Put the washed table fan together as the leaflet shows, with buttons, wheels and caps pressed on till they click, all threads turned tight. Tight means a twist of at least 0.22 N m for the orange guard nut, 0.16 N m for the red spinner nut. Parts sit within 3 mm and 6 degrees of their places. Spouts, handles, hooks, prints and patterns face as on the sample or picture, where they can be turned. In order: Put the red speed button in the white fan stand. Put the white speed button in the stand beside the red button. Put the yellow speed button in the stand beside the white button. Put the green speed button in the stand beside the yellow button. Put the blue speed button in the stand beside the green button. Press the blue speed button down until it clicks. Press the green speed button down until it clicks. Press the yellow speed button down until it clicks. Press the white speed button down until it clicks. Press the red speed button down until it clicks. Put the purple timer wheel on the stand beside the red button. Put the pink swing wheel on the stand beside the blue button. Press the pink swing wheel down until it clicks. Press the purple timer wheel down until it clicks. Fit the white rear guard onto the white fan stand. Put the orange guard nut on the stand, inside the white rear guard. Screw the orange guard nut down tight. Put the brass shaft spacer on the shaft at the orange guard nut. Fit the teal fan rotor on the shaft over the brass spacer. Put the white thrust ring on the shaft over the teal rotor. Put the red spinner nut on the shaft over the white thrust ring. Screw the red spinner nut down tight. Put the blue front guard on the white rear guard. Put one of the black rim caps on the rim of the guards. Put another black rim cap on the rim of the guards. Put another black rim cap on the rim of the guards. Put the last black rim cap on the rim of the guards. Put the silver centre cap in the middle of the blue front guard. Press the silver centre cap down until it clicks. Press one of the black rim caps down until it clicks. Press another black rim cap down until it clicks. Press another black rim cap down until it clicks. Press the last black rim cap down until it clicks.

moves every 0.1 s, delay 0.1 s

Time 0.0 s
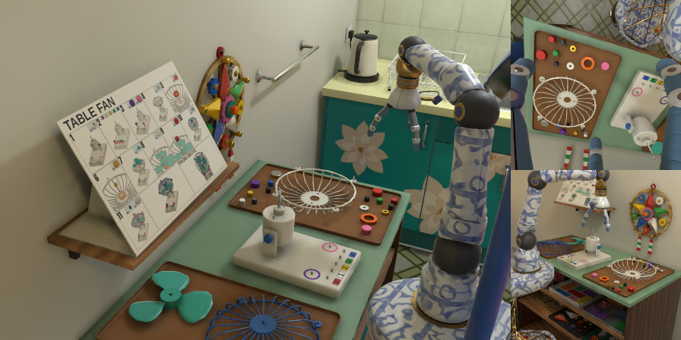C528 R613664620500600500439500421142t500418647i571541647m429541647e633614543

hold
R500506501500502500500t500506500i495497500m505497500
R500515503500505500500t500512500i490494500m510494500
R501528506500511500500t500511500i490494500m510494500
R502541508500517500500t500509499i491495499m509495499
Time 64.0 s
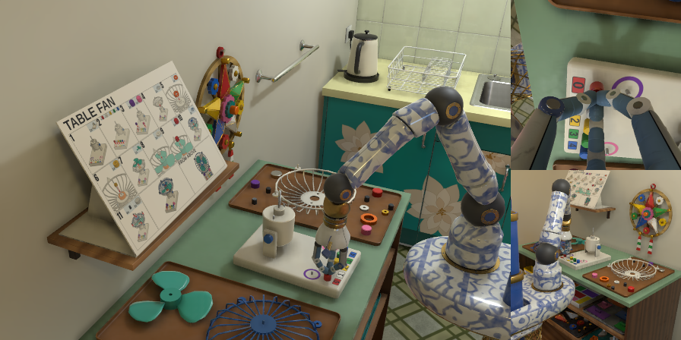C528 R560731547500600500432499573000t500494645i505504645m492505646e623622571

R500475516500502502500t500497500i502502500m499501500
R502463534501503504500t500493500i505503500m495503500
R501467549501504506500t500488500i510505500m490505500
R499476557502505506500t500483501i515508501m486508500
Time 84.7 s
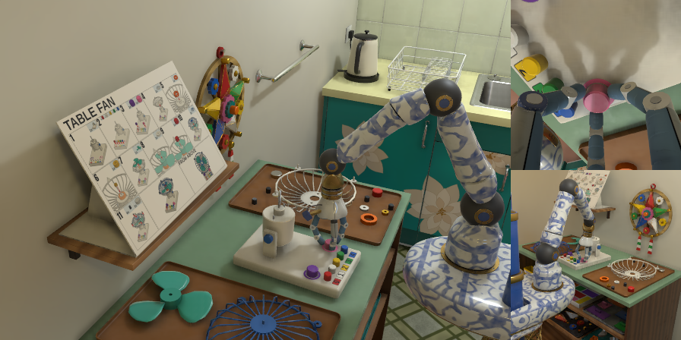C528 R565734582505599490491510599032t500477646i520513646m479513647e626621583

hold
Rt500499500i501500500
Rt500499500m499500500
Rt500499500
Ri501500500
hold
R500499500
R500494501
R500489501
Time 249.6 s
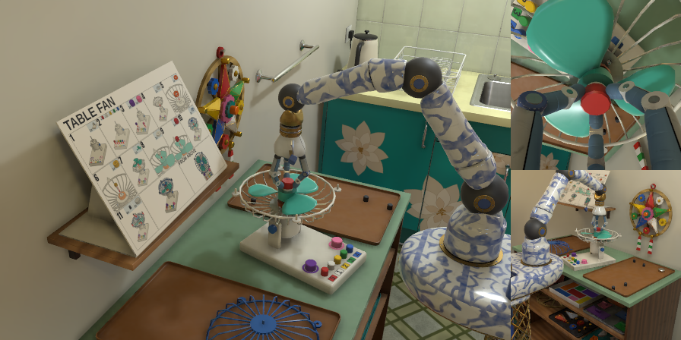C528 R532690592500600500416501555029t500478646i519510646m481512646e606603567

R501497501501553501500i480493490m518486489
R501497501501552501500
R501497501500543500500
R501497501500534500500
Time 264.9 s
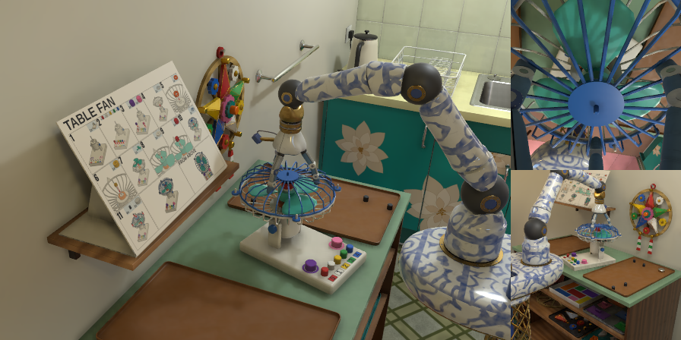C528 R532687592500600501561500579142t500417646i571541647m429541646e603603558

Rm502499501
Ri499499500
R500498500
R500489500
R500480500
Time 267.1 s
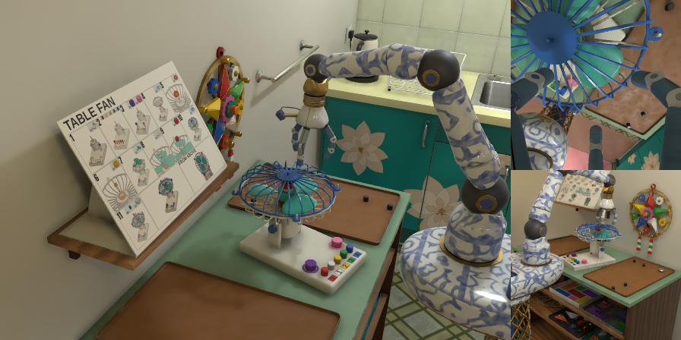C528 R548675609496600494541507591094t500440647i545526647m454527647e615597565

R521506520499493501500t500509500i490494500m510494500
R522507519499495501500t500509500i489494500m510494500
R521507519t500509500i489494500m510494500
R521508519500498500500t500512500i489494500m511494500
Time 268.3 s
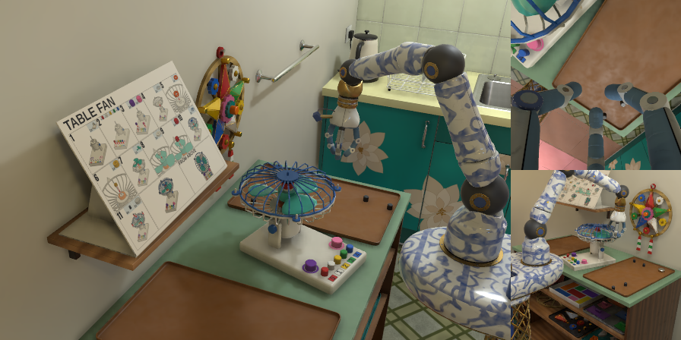C528 R575687634493599492529510595030t500473646i518510646m482510646e620597576

R520515517t500501500i501501500m499501500
R519515516t500501501i503502501m497502501
R518516516m496502502
R518516516
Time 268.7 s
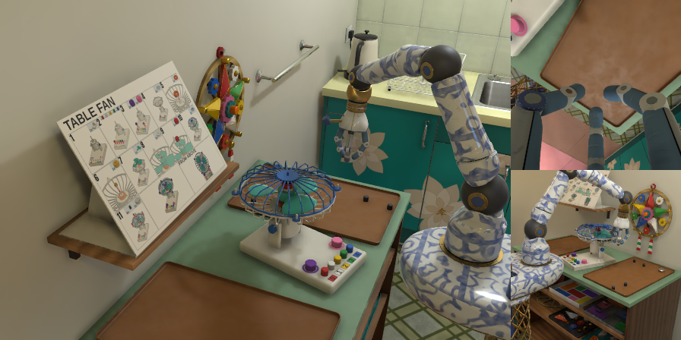C528 R583693642493599491529510595027t500477646i517510646m482511646e620599580

R519517516
R519517516
R518518515i501500500
R517519515
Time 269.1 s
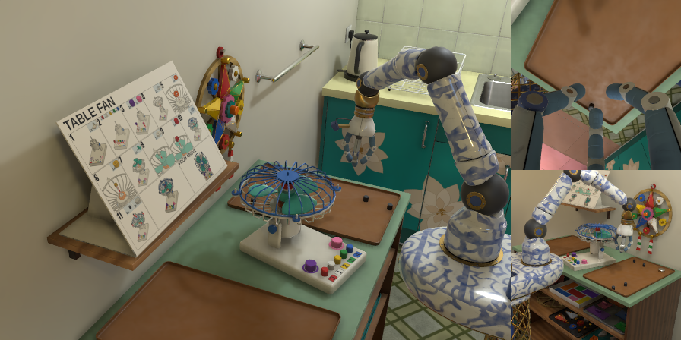C528 R591701649493599491529510595029t500477647i519511646m480511647e620602586

R517519514
R517520514
R516521513
R515522513
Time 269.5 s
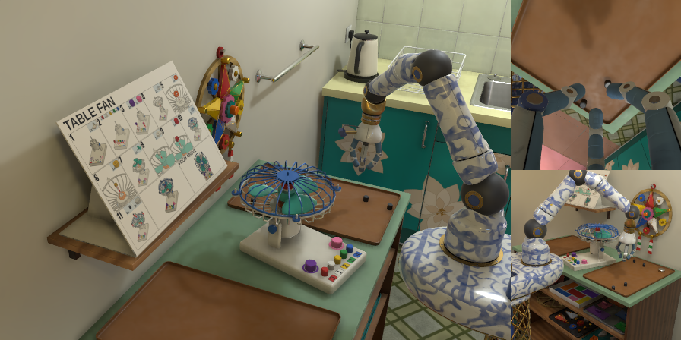C528 R598709655493599491529510595030t500477647i520511646m480511647e620606593

R514523512
R513524510
R511526508
R508527506
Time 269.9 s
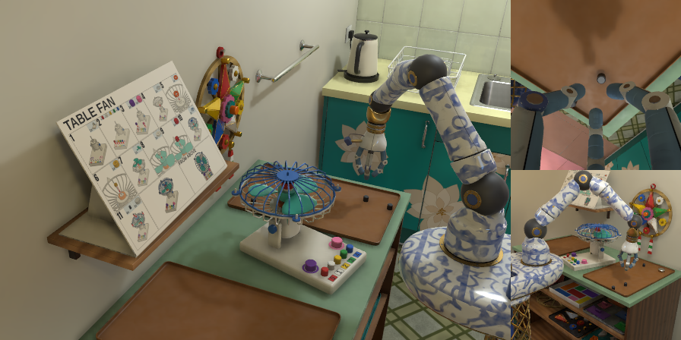C528 R604719661493599491529510595030t500477647i520511646m480511647e619611600

R505525503
R502521500
R500513499
hold
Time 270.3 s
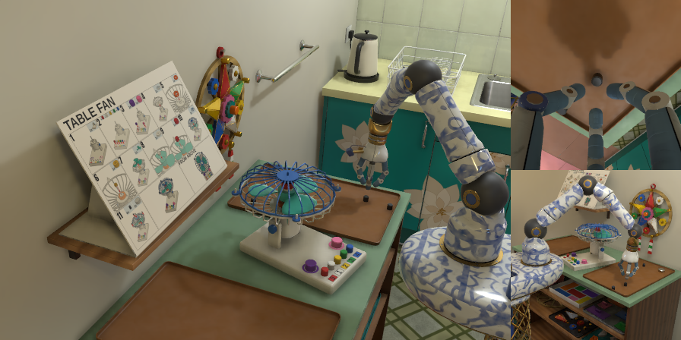C528 R606730662493599491529510595030t500477647i520511646m480511647e619616605

hold
hold
R499507500
R498514500
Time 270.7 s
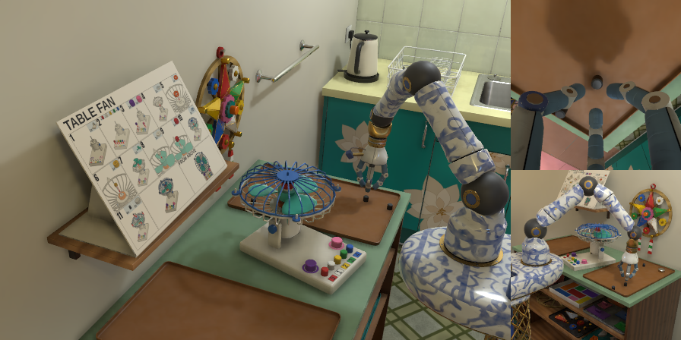C528 R606731662493599492529510595030t500477647i520511646m480511647e618617606

R498517499
R498517499
R499515498
R499512499
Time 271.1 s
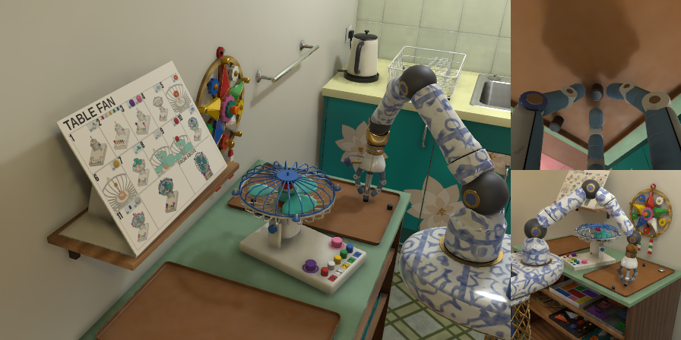C528 R605739662493599492529510595030t500477647i520511646m480511647e617620608

R500507499
hold
hold
hold
Rt500506500i496498500m505497500
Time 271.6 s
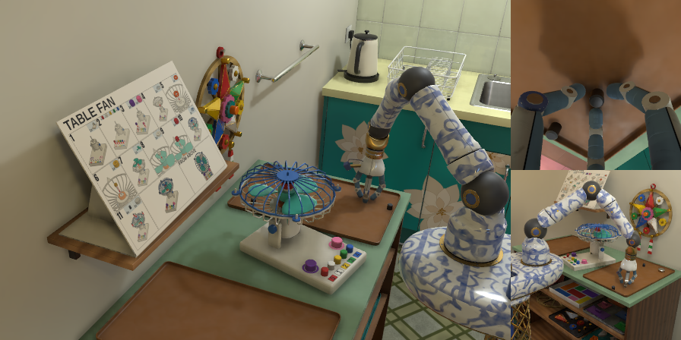C528 R605741662493599492529510595030t500477647i520511646m480511647e617622610

Rt500510500i491495500m509495500
Rt500503499i496498499m504498499
Rt500501500i499500500m501499500
Rt500501500i499499500m501499500
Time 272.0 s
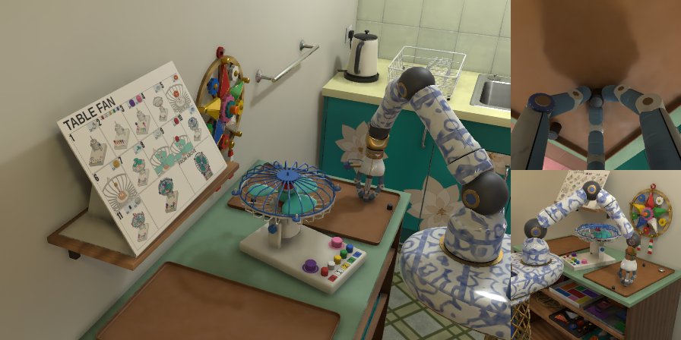C528 R605741662493599492529510595018t500483646i515509646m486508646e617622610

Rt500506498i493496497m507496497
Rt500510496i488493494m512493494
Rt500511495i487492493m514492493
R500495500
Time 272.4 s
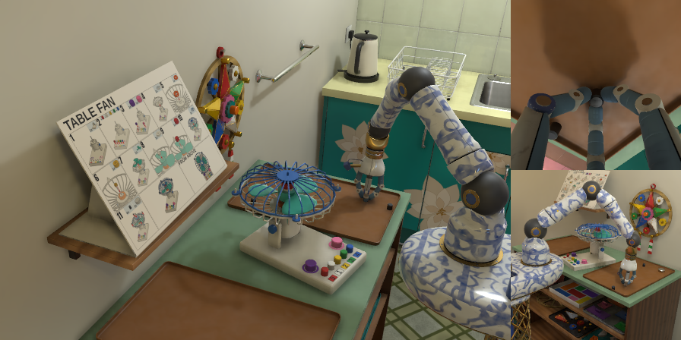C528 R605741662493599492529510595013t500486646i513508646m488507646e617622610

R500486501m512493493
R498476500500499499500
R494468498500498500500
R485461495500497500500
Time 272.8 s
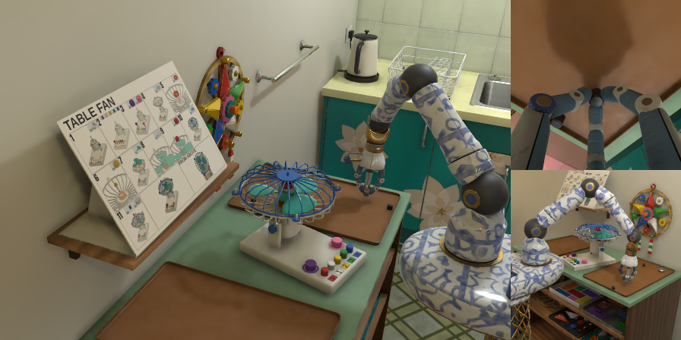C528 R604734662494599492528509595013t500486646i513508646m488507646e617619607

R475455491499496500500
R466454487499495500500
R462456485500494500500
R460457485500493500500
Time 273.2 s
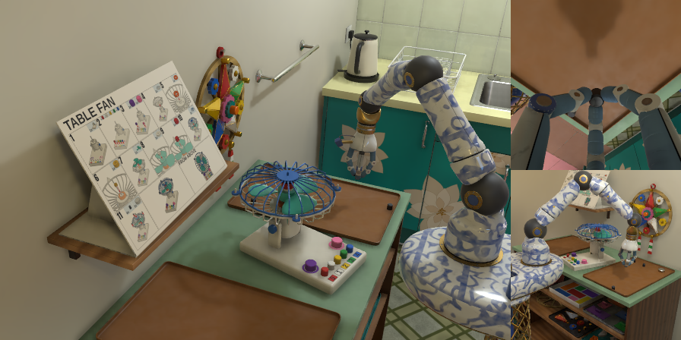C528 R593715657494599491522510597013t500486646i513508646m488506646e617611598

R458460484499492500500
R457463483499492500500
R455464482500492500500
R453465482500492500500
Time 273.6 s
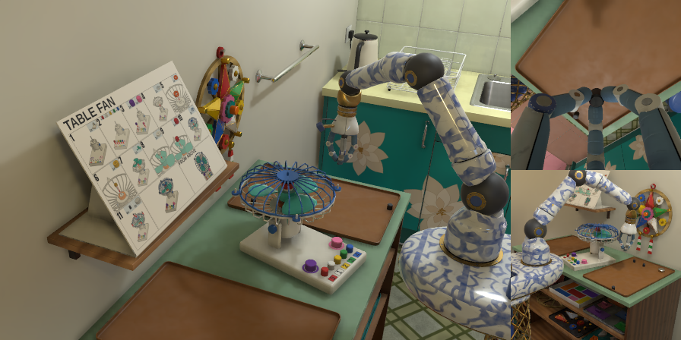C528 R575698650495599491510510599013t500486646i513508646m488506646e614607589

R452467482499492500500
R452471482499493500500
R450473480500493500500
R449477479500493500500
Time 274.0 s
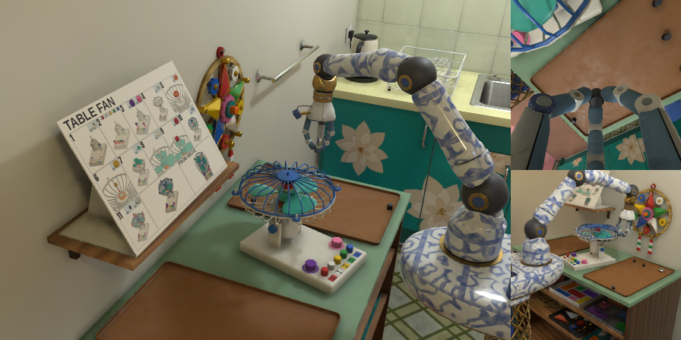C528 R555684641497599490499510600013t500486646i513508646m488506646e609608585

R447482479500494501500
R449493481499495501500
R455507482499495501500
R468517488500496501500
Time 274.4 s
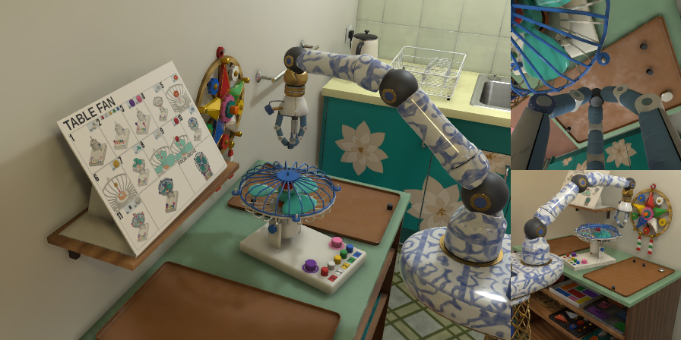C528 R534678631498599490490510599013t500486646i513508646m488506646e598616585

R485520494
R497515498
R500507500
hold
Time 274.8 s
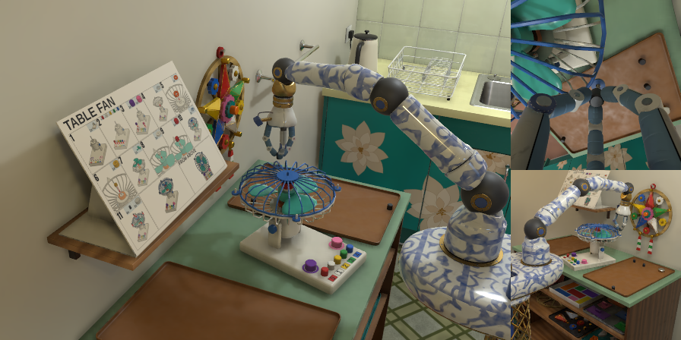C528 R528685629498599490488510599013t500486646i513508646m488506646e593622585

hold
Rm512495493
R501503500501500500500
R501508500503500502500
R502510500
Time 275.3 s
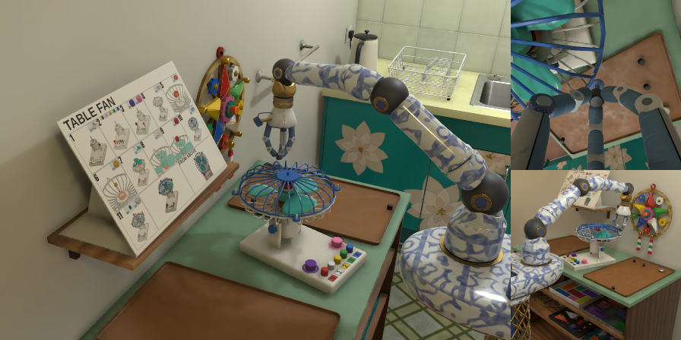C528 R528686629497600490488509599013t500486646i513508646m488507646e593622585

R502508500
R500508500
R500507500
R500505500
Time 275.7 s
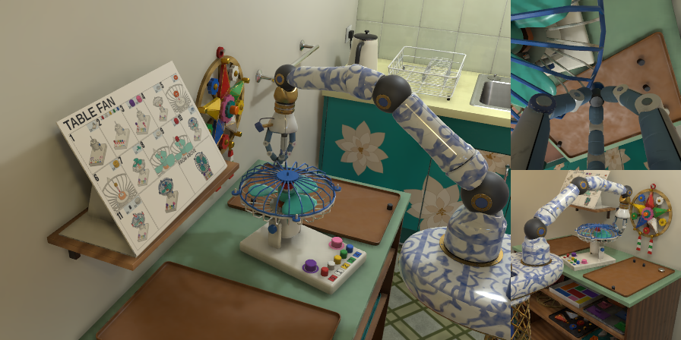C528 R528690629495600492488507599013t500486646i513508646m488507646e594620583

hold
Ri487492493m511493494
hold
hold
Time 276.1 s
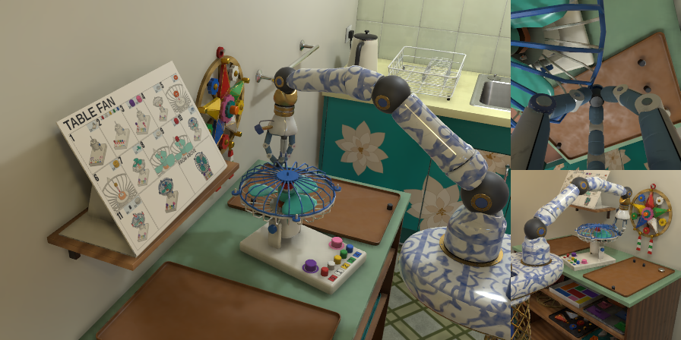C528 R528692629495600492488507599013t500486646i513508646m488507646e594620583

Rt500505498i493496497m506497497
Rt500501500i501500500m501500500
Rt500499500m499501500
Rt500498500i501501500
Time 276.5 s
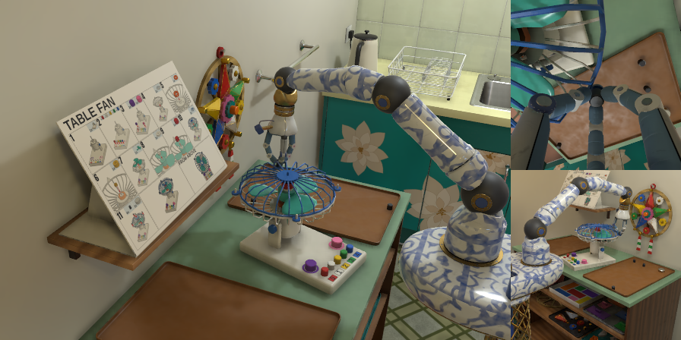C528 R528691629495600492488507599014t500485646i514508646m488508646e594620583

Rt500498499i501501499m498501499
Rt500497500i502501500
Rt500494500i505503500m494503500
Rt500494501m494503501
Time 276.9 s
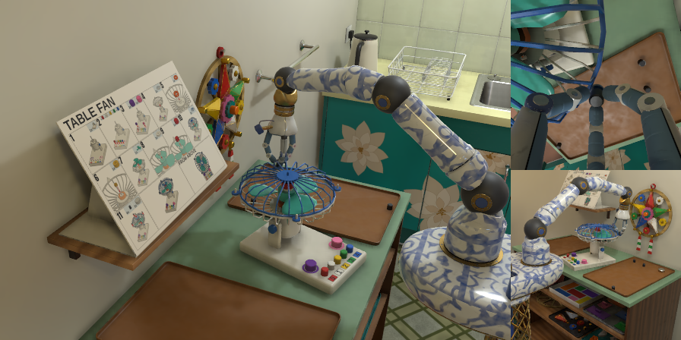C528 R528691629495600492488507599019t500483646i516509646m486509645e594620583

hold
Rt500498500
hold
hold
R501495500
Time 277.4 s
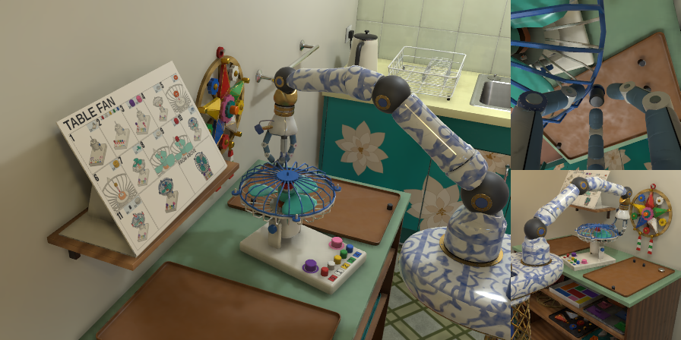C528 R528691629495600492488507599030t500477647i520512646m480512646e594620583

R501486500
R507477502501498500500
R517473505500496500500
R532477508500493499500
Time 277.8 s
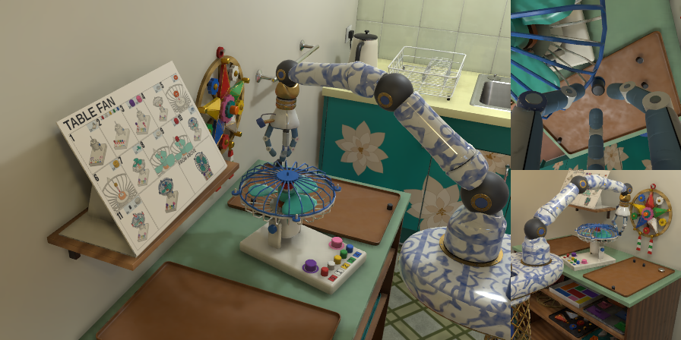C528 R530685629495600493486506599031t500477646i520512646m480512646e595618583

R548489510500491498500
R557502511499488497500e526476494
R559510512499487497500
R558516512499486497500
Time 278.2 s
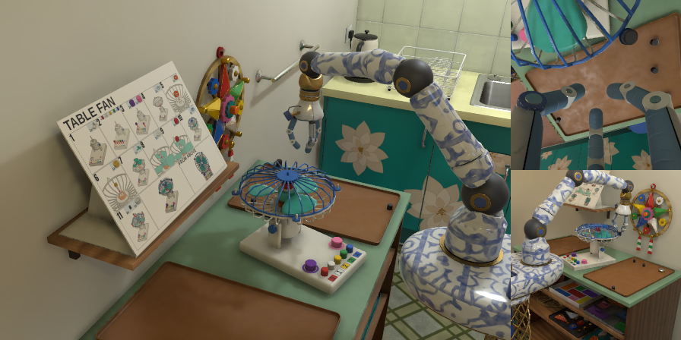C528 R550682634499600492472507596031t500477646i520512646m480512646e605609582

R557519511499485497500
R555522511498485496500
R555525511498484496500
R553527510498484496500
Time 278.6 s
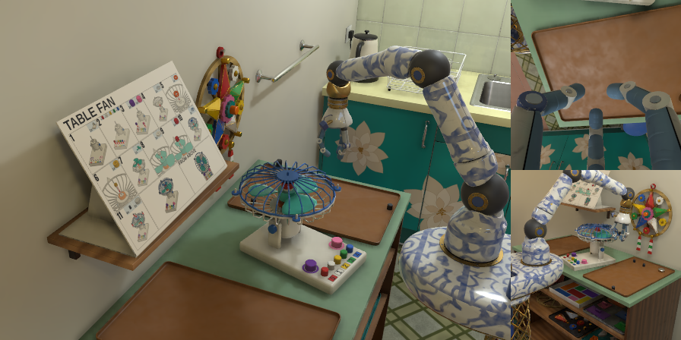C528 R574691640504599491452510587031t500477646i520512646m480512646e615603582

R553529510498485497500
R551531510498485497500
R550533509498485497500
R549534509498486497500
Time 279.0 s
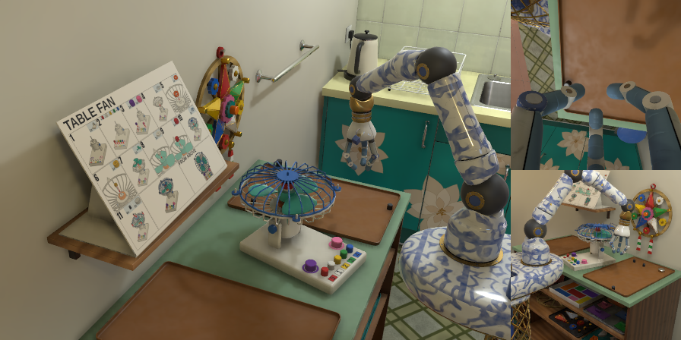C528 R597704645510599489433515573031t500477646i520512646m480512646e620602587

R547536508498487498500
R544538507498488498500
R539538506498490498500
R529534503499493498500
